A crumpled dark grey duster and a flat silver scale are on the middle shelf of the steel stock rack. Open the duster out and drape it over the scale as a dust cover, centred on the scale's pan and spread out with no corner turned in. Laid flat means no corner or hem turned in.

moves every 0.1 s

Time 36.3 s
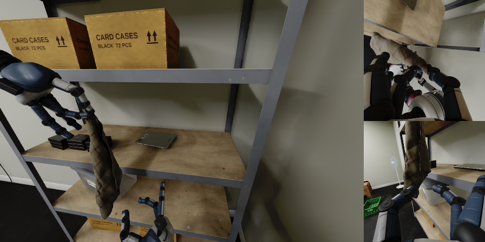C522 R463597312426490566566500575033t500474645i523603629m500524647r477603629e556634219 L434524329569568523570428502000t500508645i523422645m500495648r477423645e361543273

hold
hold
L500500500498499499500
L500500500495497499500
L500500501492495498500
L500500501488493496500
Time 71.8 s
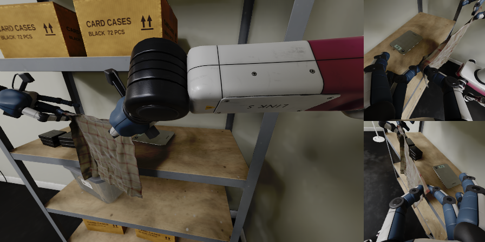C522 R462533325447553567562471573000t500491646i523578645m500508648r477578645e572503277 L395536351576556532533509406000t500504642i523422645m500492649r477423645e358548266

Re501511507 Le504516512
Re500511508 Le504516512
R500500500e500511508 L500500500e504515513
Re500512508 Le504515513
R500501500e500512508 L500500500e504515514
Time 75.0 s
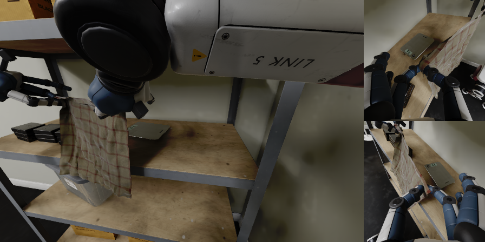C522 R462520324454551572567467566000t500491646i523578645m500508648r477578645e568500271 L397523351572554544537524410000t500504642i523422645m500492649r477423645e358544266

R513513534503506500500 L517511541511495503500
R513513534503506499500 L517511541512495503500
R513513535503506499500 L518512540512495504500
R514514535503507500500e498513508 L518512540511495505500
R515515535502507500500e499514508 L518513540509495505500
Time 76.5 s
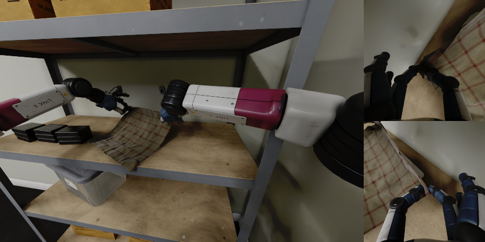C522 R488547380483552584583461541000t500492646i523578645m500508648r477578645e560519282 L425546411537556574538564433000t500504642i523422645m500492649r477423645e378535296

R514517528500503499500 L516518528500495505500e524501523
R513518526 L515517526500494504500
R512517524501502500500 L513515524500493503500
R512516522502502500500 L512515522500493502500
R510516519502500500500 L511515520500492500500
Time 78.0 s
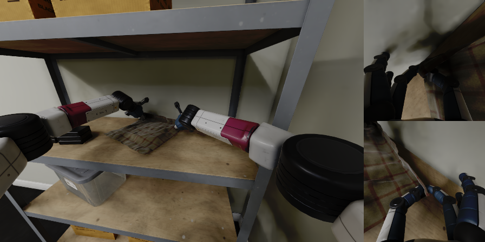C522 R500565403486547587584459536000t500492646i523578645m500508648r477578645e552536286 L438564434512558581554565446000t500504642i523422645m500492649r477423645e402536313

hold
R502500499500502500500 L502500499
R503501498499503500500 L503500499
R505501496499506500500 L506500497
R506501495499508500500 L508500496499499499500
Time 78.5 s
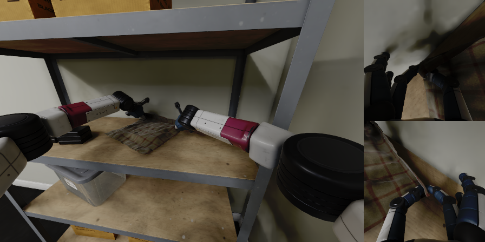C522 R501565402490548587585459533000t500492646i523578645m500508648r477578645e552535286 L439564434512558581554565446000t500504642i523422645m500492649r477423645e402535313

R506501495499507500500 L506499496
R504501497499505500500 L505500498499500500500
hold
hold
hold
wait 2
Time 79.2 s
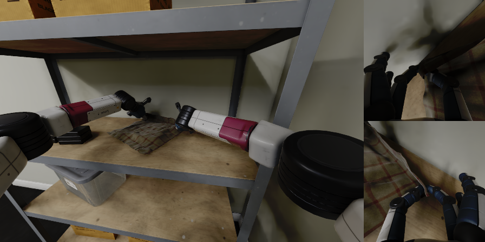C522 R503565401496549587587459526000t500492646i523578645m500508648r477578645e552534286 L442564433512559580555564445000t500504642i523422645m500492649r477423645e402535314

L500500500
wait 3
R502500499501501500500m500455465 L499499501t500476485m500546463
R504499499501502500500t500523485i500505498m500464475r500505498 L498498502501500500500t500484490i500495497m500537473r500494498
R505498500501503499500t500503495i500514492m500489491r500514492 L497497502502500500500t500502499i500486492m500511490r500487493
R505498501501504499500t500487499i500518489m500510498r500518489 L496498502502499500500t500517502i500480488m500489497r500482489
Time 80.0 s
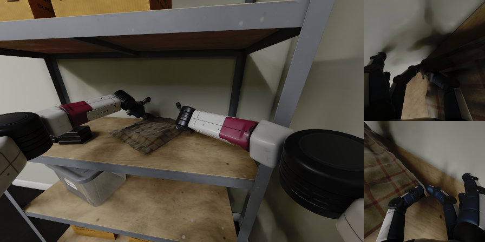C522 R504565400499548588588459524000t500491645i523583643m500508647r477583643e552534286 L441563433512557581554564446000t500504642i523417642m500492649r477417643e402535313

R505499500501504500500t500485499i500516489m500515499r500516489 L496498502502499500500t500521503i500486491m500485498r500483489
R506498500501504500500t500484501i500513490m500518501r500513490 L497497503t500520503i500488491m500484499r500488491
R506496500502504500500t500492500i500507494m500509501r500507494 L497495503502499500500t500510501m500491500r500492494
R506493499503505500500t500497500i500504497r500504497 L496492503504499499500t500503500m500498500
R507487499503505500500m500499500 L495487502505499499500
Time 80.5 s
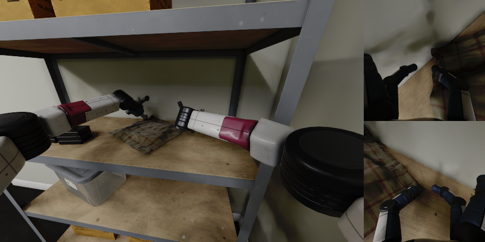C522 R508563400507544589590458514029t500476645i523602629m500523647r477602629e552533285 L439560435511553584556567451029t500525645i523398630m500477646r477397629e401535313

R506480498504505499500 L495481501506499499500t500499500
R504476492504506499500e503489498 L494477498506500499500
R501474485503506500500 L490476493505500498500
R496475475500506501500 L483479484502501497500
R491476465498505502500 L478481475500503496500
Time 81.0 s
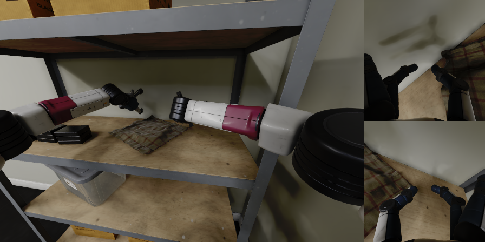C522 R508549392516541590591458503029t500476645i523602629m500522646r477602629e555525284 L433548430513546588558568455028t500524645i523398629m500478646r477397629e394532308

R489480457497503502500 L474484468499504496500
R490484454496500503500 L472486465498504495500
R491487452495496503500 L469489462496505495500
R491489450495493504500 L467491459496505494500
R492491450496491505500e533488489 L467492458496505494500
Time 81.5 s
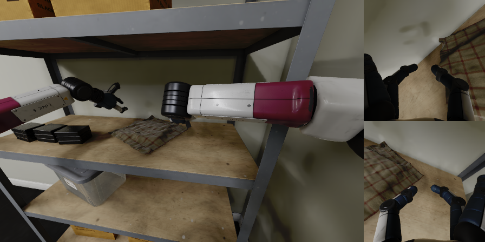C522 R503542367508547588592464511029t500476645i523602629m500522646r477602629e566512279 L417541410524548584561560448028t500524645i523398629m500478646r477397629e375534293

R493493452497490505500e532493490 L468494460496505494500
R494495460497491504500 L473495467497505495500
R495496468498493503500 L478497474497504496500
R496497479498495502500 L485498482
R498499487499497501500 L492498489499501499500
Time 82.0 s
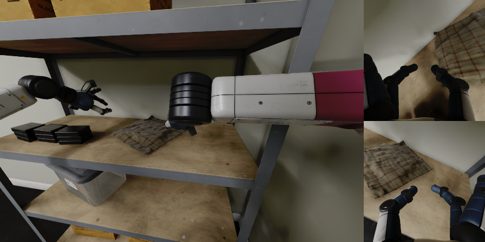C522 R500539350494549587592469524029t500476645i523602629m500522646r477602629e579509274 L406539396532550581561554442028t500524645i523398629m500478646r477397629e365539279

R499500494 L496499495
hold
hold
hold
L503502498498499499500
L507505495496498499500
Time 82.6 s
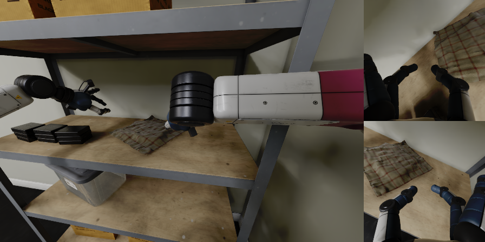C522 R500539349494549587592470524029t500476645i523602629m500522646r477602629e579509274 L405539395533550580562553442028t500524645i523398629m500478646r477397629e364540278

L514508490493495498500
L520512485490492497500
L526516479487490497500
L530518476485488497500
L532519475485486497500
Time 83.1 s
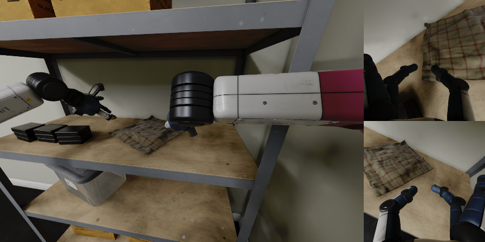C522 R500539349494549587592470524029t500476645i523602629m500522646r477602629e579509274 L416547386524564573573538443028t500524645i523398629m500478646r477397629e365538279

L532520476486485497500
L526522480488487498500
L519523486491491498500e507499510
L512523492493494498500e504504507
L508522496495496499500
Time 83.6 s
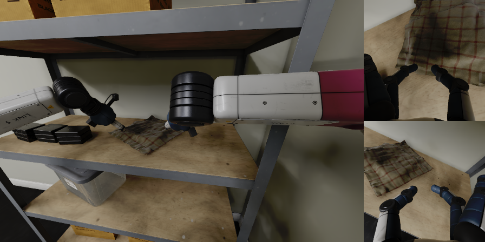C522 R500539349494549587592470524029t500476645i523602629m500522646r477602629e579509274 L428559376512576564585525454028t500524645i523398629m500478646r477397629e368537284

L505520498497498500500
L503518499498499500500
L502515499498499499500
L502511500
L501506500
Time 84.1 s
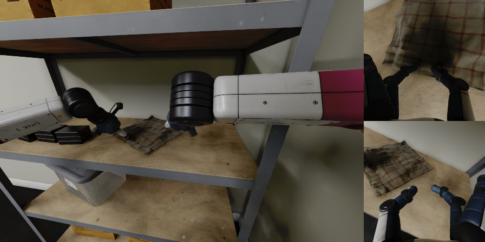C522 R500539349494549587592470524029t500476645i523602629m500522646r477602629e579509274 L430567375511579561587522455028t500524645i523398629m500478646r477397629e369538285

hold
hold
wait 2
L500501500
L500502500
L500503500
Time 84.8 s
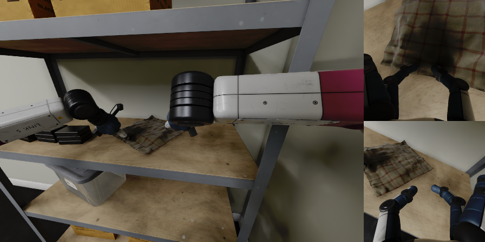C522 R500539349494549587592470524029t500476645i523602629m500522646r477602629e579509274 L430568375511579561586522455028t500524645i523398629m500478646r477397629e368538285

hold
L500502499
L500502498
L500502496
L500502495
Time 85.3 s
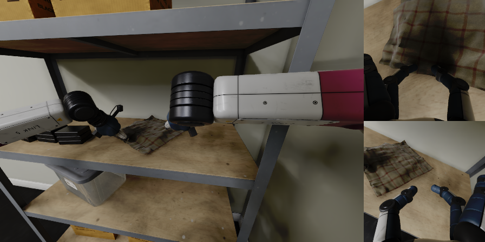C522 R500539349494549587592470524029t500476645i523602629m500522646r477602629e579509274 L430569375511579561586523455028t500524645i523398629m500478646r477397629e368539284

L500502494
L499502493
L499502491
L499503491
L500503492
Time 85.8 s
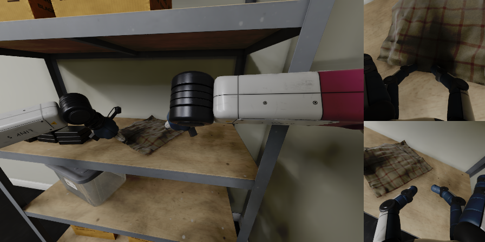C522 R500539349494549587592470524029t500476645i523602629m500522646r477602629e579509274 L430570371511578561587522455026t500522644i523398629m500478646r477397629e366540282

L500503494
L499502496t500503501
L499502497
Lt500504501
Lt500505502
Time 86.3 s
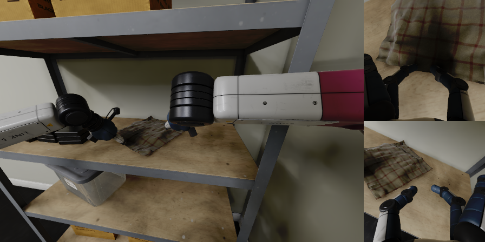C522 R500539349494550587592470524029t500476645i523602629m500522646r477602629e579509274 L430570369511578561587522455025t500521644i523398629m500478646r477397629e365540281

hold
Lt500506502
L500502499
L500502498t500507502
L500502497
L500502495
L500502494t500507502
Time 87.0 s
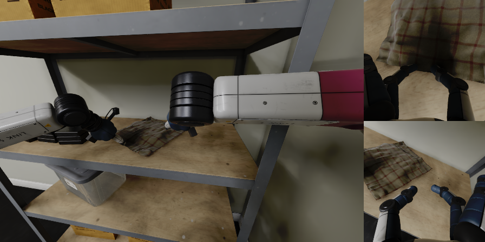C522 R500539349494549587592470524029t500476645i523602629m500522646r477602629e579509274 L430570367511578561587522455027t500522645i523398629m500478646r477397629e365541280

L500502493
L500502493499500501500t500507501
L500502494
L500503496
hold
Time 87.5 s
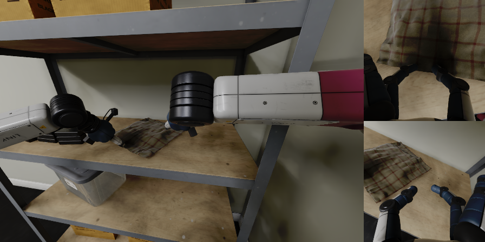C522 R500539349494549587592470524029t500476645i523602629m500522646r477602629e579509274 L430570364511579561587522455029t500525645i523398629m500478646r477397629e364541279

hold
Lt500504501
hold
L500501499
L499497499500500500500t500503501
L498489499501500500500
L498479499502500500500t500499500
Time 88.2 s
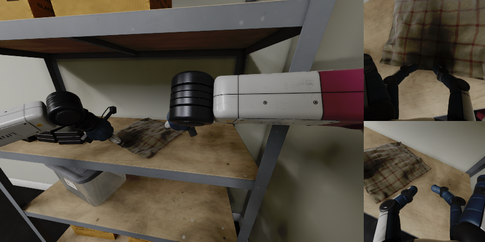C522 R500539348494549587592470524029t500476645i523602629m500522646r477602629e579509274 L429566364511578561587523456031t500527646i523398629m500478646r477397629e364541278

L494472500505502499500t500497499
L487468502508504497500
L479467505512506496500t500497499
L473467508515508495500
L472470509516509494500
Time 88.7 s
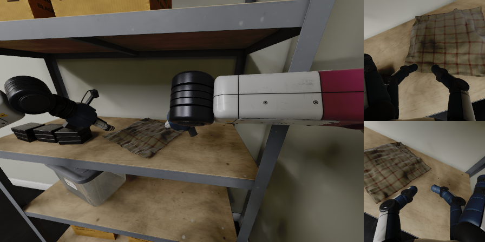C522 R500539349494549587592470524029t500476645i523602629m500522646r477602629e579509274 L421551366521566572584526452028t500524645i523398629m500478646r477397629e360544270

L475476507515508495500
L482482506512505497500
L489488504508503498500
L494494502
L497498501
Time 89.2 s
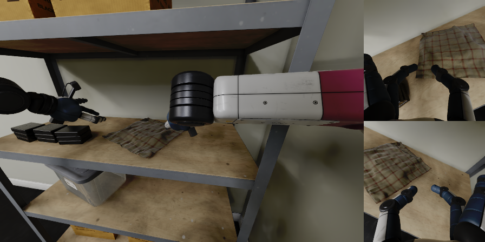C522 R500539349494549587592470524029t500476645i523602629m500522646r477602629e579509274 L413542369531551580581530450028t500524645i523398629m500478646r477397629e357548262

hold
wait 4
L501501500
hold
hold
hold
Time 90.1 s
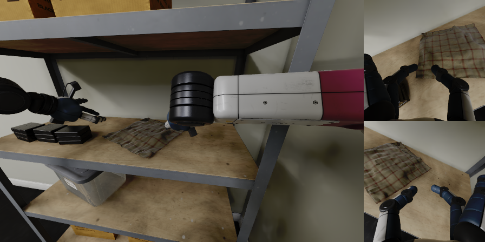C522 R500539349494549587592470524029t500476645i523602629m500522646r477602629e579509274 L413542369531551580581530450028t500524645i523398629m500478646r477397629e357548262

hold
hold
hold
hold
hold
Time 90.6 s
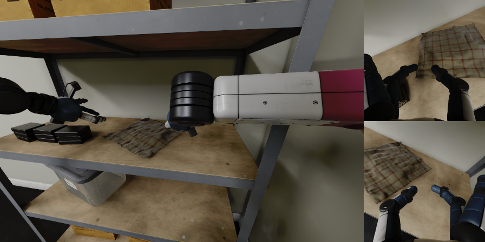C522 R500539349494549587592470524029t500476645i523602629m500522646r477602629e579509274 L413542369531551580581530450028t500524645i523398629m500478646r477397629e357548262

done
